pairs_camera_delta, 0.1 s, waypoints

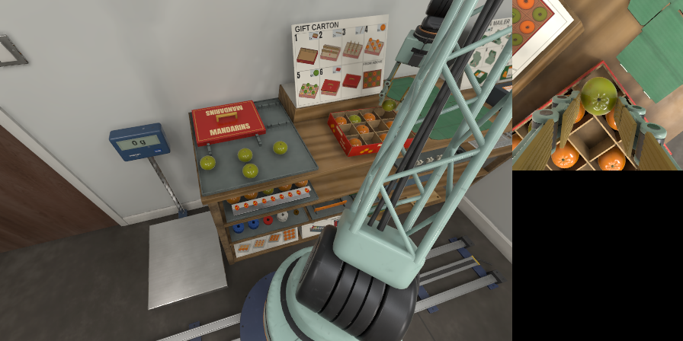R 553 -283 889, 0 62 79, 83 44 -34, 51. Camera 640, 0 -61 -79

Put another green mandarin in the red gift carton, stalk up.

position x=+0 y=+0 z=+0 rotation rx=+0.4 ry=+0.1 rz=-0.3 grip=-2
